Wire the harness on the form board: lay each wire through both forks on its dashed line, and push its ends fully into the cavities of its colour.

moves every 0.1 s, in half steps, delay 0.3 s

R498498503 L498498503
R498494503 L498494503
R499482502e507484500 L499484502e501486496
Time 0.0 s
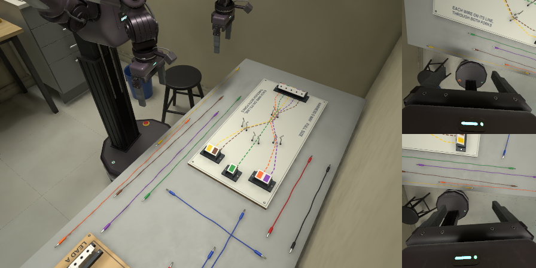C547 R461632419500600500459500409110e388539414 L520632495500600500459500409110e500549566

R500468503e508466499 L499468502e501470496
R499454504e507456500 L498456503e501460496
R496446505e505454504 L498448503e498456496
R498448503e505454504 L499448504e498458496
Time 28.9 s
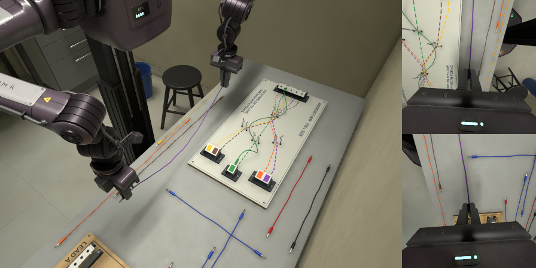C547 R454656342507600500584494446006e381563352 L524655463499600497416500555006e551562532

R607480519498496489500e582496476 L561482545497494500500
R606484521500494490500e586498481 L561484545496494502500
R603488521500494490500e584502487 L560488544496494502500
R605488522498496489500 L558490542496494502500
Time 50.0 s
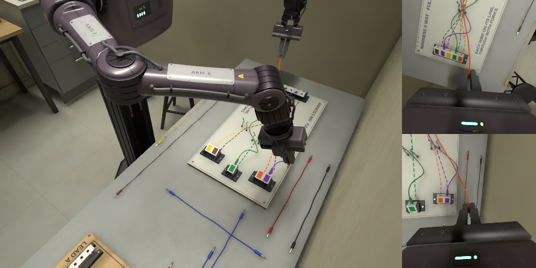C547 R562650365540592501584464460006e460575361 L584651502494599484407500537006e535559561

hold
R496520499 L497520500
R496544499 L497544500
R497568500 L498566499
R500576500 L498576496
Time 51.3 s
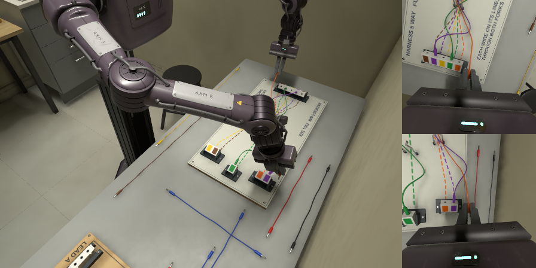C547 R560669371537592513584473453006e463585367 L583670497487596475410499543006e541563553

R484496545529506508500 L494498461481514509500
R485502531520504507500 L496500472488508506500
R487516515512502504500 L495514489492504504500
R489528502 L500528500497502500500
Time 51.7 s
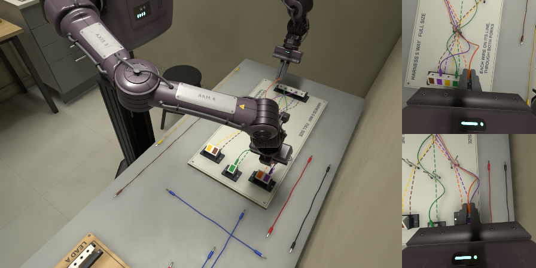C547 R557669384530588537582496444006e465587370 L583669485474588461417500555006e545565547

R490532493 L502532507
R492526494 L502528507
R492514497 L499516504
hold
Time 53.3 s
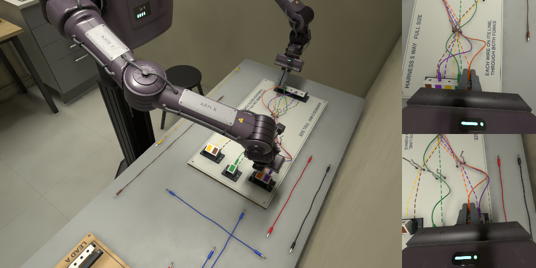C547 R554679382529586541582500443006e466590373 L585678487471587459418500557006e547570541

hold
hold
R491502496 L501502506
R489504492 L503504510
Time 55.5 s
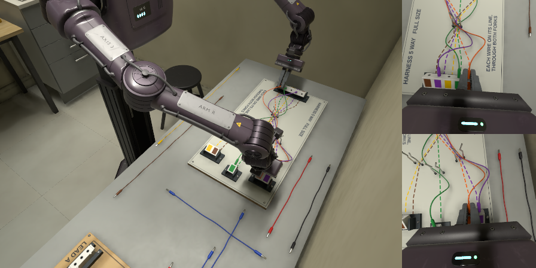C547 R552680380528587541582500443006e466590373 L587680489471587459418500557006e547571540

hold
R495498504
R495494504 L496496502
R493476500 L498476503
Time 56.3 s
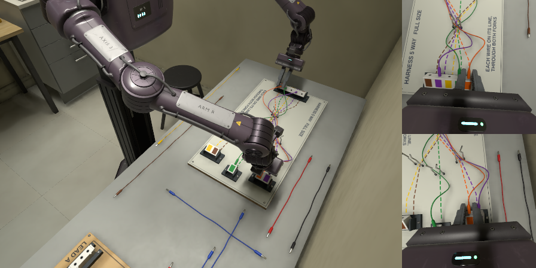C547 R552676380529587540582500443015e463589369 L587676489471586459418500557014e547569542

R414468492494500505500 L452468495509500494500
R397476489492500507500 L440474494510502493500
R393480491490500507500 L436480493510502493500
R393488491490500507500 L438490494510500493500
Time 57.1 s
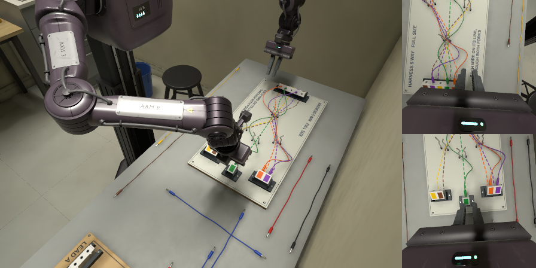C547 R520663375522593531581499442015e429586350 L569663488478592469418500557014e537563558

R391506487491500509500 L435504494512500494500
R392506488490500507500 L438506494510502493500
R395506488490500507500 L440506494510502493500
R397508489491500509500 L442508495510500493500
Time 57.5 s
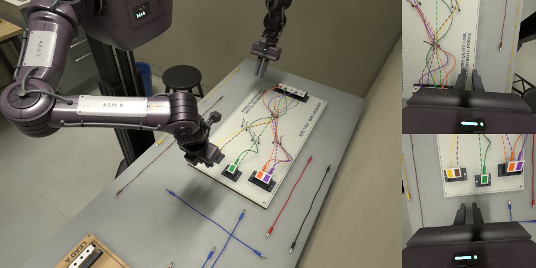C547 R497664372516596523581500442015e411582347 L556664487484596476419500558014e536562561

R402510488491502509500 L444510496510500493500
R407510489490502507500 L446510495510502493500
R411512489491500506500 L449510495509502494500
R413518491492500507500 L449518495509500494500
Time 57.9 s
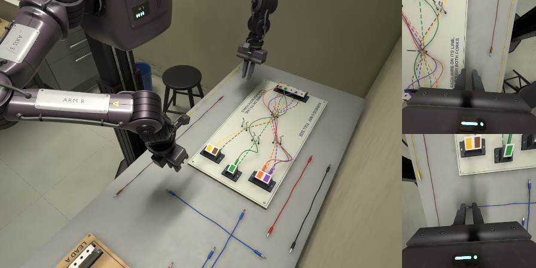C547 R474666370511598515581500441015e395576348 L543666485489598485419500558014e536563559

R413526491492500507500 L449526495508500493500
R413536491491500506500 L451534496508500493500e529510454
R414542492491500506500 L451540496509500494500
R423542493492500507500 L456542495508502496500
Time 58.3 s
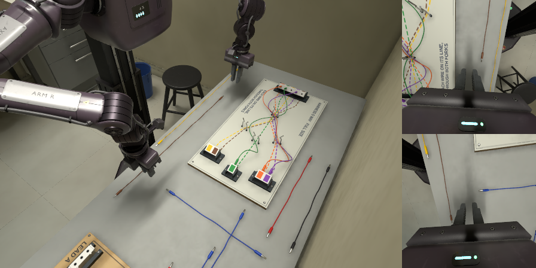C547 R454670367506599508581500441015e382569352 L532669484494599492419500559014e541565553

R433540493494500505500 L462540497505502496500
R452530495495500504500 L473530500505500496500
R467518498496502502500 L482520501
R484508501 L490510500501500498500
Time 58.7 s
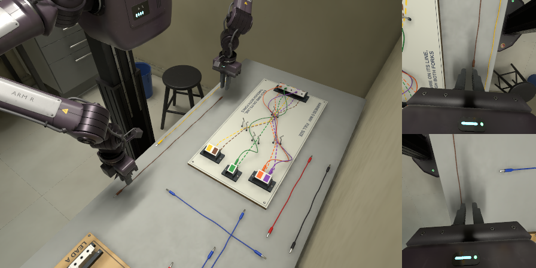C547 R437679365501600502581500441015e376564355 L522678482498600498420500560014e547569542

R496502502
hold
hold
hold
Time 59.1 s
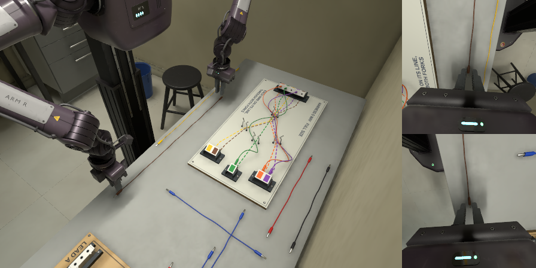C547 R431683364500600500580500440015e375563356 L519682482500600500420500560014e548572538

hold
R500498503 L500500503
R502498504 L502500504
hold
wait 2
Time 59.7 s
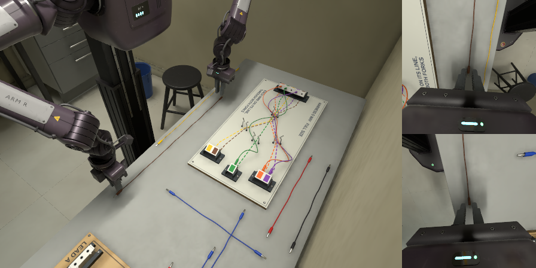C547 R431683364500600500580500440015e375564356 L519682482500600500420500560014e548572539

R499516502 L502518504
R500534500 L504536508e494526505
R502540501 L503540510
R499534502 L502534507
R498524503 L500524503
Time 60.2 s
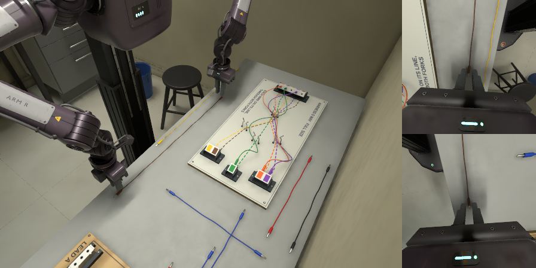C547 R431685364500600500580500440015e376566355 L520685483500600500420500560014e547574539

R498516503 L499516502
R499508502 L498508503
hold
L499502502
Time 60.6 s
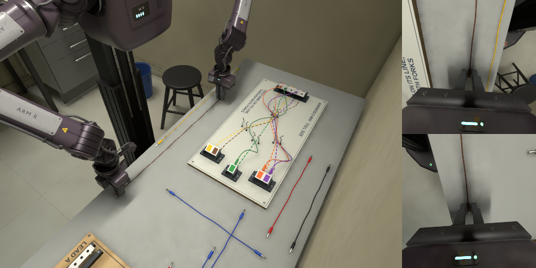C547 R432692364500600500580500440015e378570354 L520692484500600500420500560014e547577538

R499502502500498500485 L499502502500500500486
hold
hold
hold
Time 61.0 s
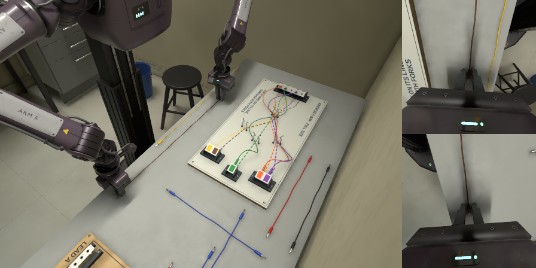C547 R431692364500600500580500440015e378570354 L520692484500600500420500560015e547577538

hold
hold
hold
hold
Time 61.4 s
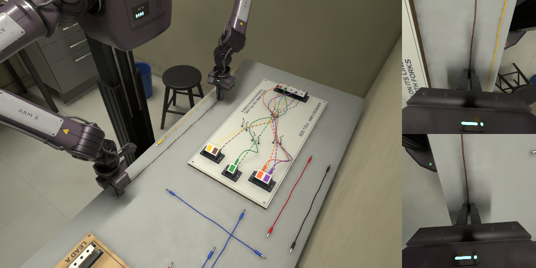C547 R431692364500600500581500441006e378570354 L520692484500600500420500560006e547577538

R502478504 L497476498
R506450509 L493450492
R509428514 L498430493
R514420518500502500500 L506420499500502500500
R522412521 L524412498498502499500
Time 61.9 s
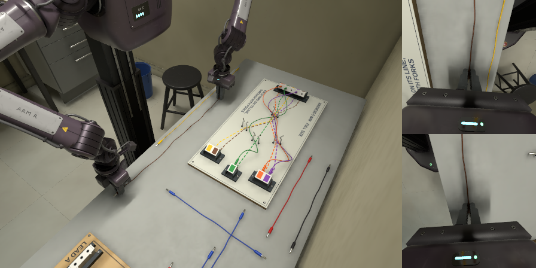C547 R432687365500600500581500441006e377567355 L520687482500600500420500560006e547576539

R529408524501502498500 L540410497496502499500e487454535
R536414526503504500500 L555416496496502499500e486454537
R540426530503504500500 L564426497496504499500
R544444532502504497500 L570444496496504499500
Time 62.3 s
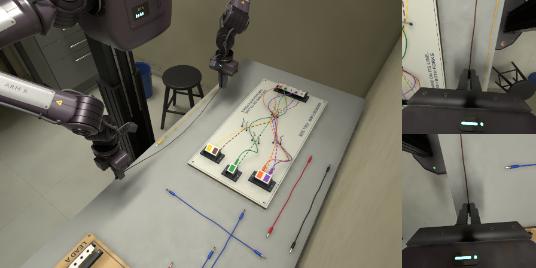C547 R437669369501600500580499440006e373561356 L524668481500600498421502561006e545567546

R550458534502504497500 L577460497494504498500
R554466537504504498500 L586468498493504500500
R559472541504506498500e564536470 L596470498491504499500
R562476540502506497500e570534472 L603474498492504497500
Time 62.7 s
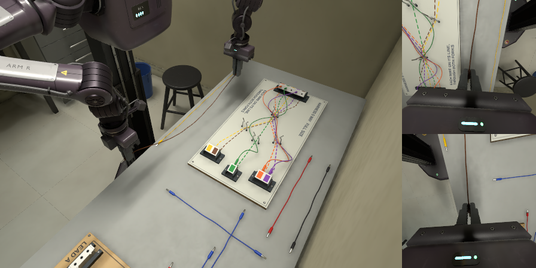C547 R447655376503600502578499437006e378564354 L540655480501600494422505563006e541561554

R564478542504506495500e575534478 L604478500492506497500
R563482543505506496500e580520479 L603482498491506499500
R563486543505506496500e587506482 L600486499491504499500
R561492542505504496500e584500487 L597492499492504497500
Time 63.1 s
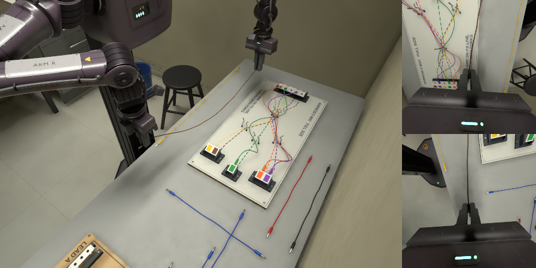C547 R460650385505600505575499434006e393572348 L562650480501599488425509565006e540560555

R559498541504504495500e582498493 L594498497492504497500
R561502542504506495500e587488497 L595500495492504497500
R564504544504506495500e587484499 L598502495492506497500
R566504546505506496500e591478507 L598504495491506496500
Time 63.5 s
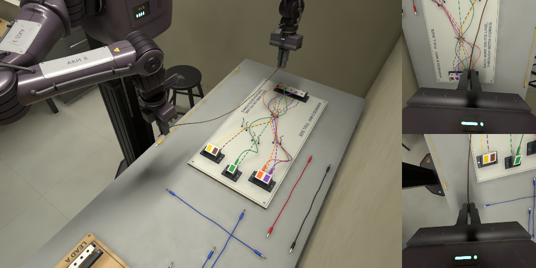C547 R474648394508599508572500431006e411573345 L584648479502598482427514567006e543559551

R564504544505506496500e585478513 L595506495492504497500
R558504540504506495500e572478513 L587504497492504497500
R548506533504504495500 L572502496492504497500
R532504524502502497500 L550502499
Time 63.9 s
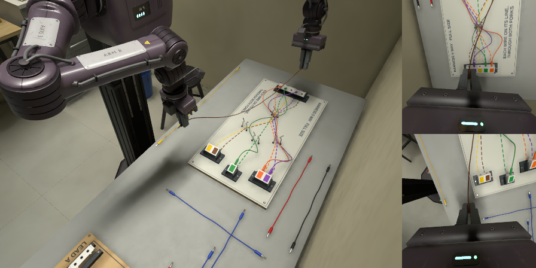C547 R489649404510599510569500428006e431568346 L606650478502597476430519569006e548559539

R521500515501502498500 L531498498498500499500
R507500508 L511498498498500499500
hold
R497498500
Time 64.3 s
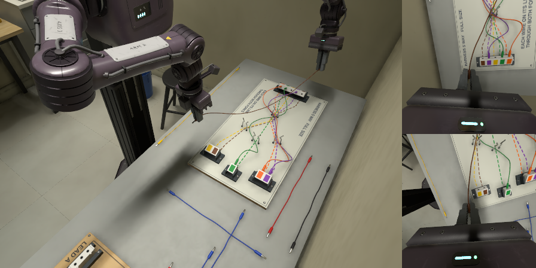C547 R498650409513599511567500426006e440567349 L619651478502596472432522570006e552561528

hold
hold
hold
R495500496
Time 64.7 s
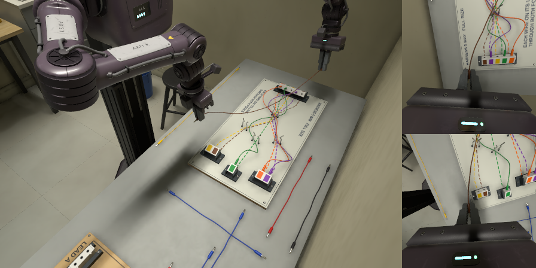C547 R498650410513599511567500426006e441567349 L620650478503596471432523570006e552561528

R494500495 L494498498
L492496497
hold
hold
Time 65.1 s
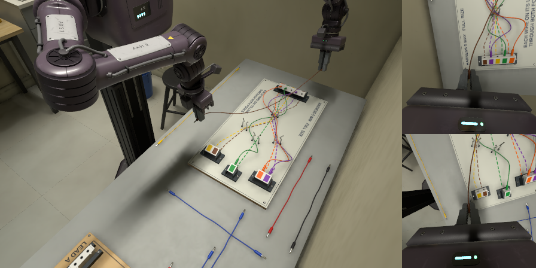C547 R498651409513599511567500426006e440567349 L620651477502596471432523570006e552561528

hold
R497520500 L497518500
R497542500 L497540500
R498562499 L496562499
R498572499 L497572500
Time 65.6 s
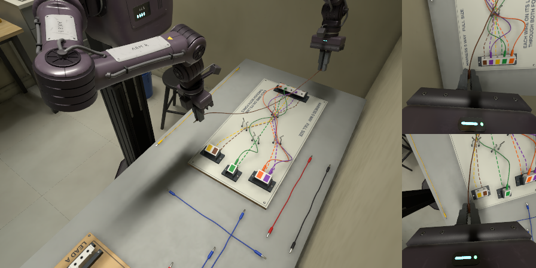C547 R498651409513599511567500426006e440568349 L620651477503596471432523570006e552562527

R497562500 L497562500
R500544503502500497500 L493542500500500500500
R518524503508494493500e497506500 L478520493497496510500
R535508503514488488500 L464506488493492520500
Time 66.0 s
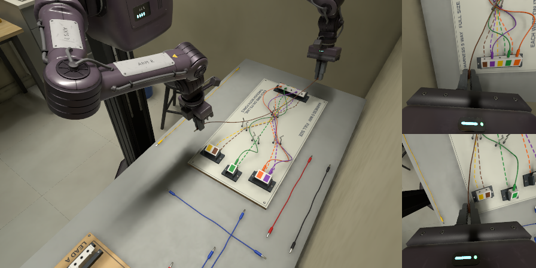C547 R498665409512599511567500426006e441576350 L620665477502596471432522570006e552570523

R552498503517484483500 L454500481493490527500
R556498504521482481500 L447498478492488531500
R559496504523482479500 L445496477491488533500e500512463
R556496504521482481500 L447496481492488531500e499514464
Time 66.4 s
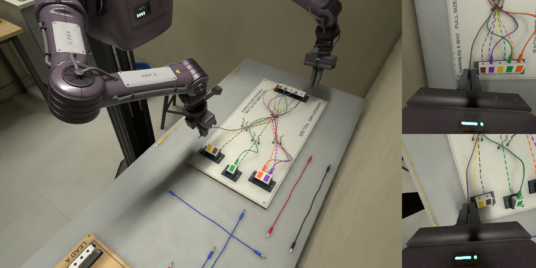C547 R504670410518597519571501430006e439577350 L615670476494595468427517566006e552573518

R542498503516486485500 L459496485492492524500
R526504502511492488500 L470504490495494516500
R510518497 L483516500
R496530495501498498500 L494528505
